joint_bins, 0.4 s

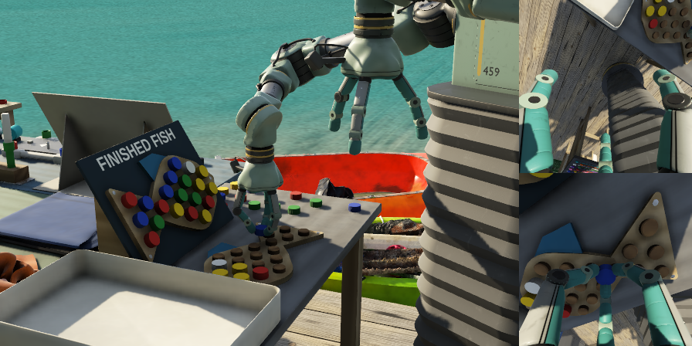R joints 45 65 -67 108 -141 93 42, 397 -377 53, -1 0 -100, -88 47 1, 23, tips 0 -19 145, 17 10 146, -18 10 146. L joints 100 13 -86 98 -119 117 -43, 453 -7 340, 0 0 -100, 0 -100 0, 142, tips 0 82 147, 71 -41 147, -71 -41 147. Torso joints 478. Base. Camera 1198 739 601, -56 -78 -30, -81 58 -1

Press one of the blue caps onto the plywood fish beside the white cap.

155 88 122 57 131 135 91 14 128 128 128 128 128 128 128 128 128 128 128 128 129 128 128 129 255 128 128 128 128 128 128 128 128 128 128 128 128 128
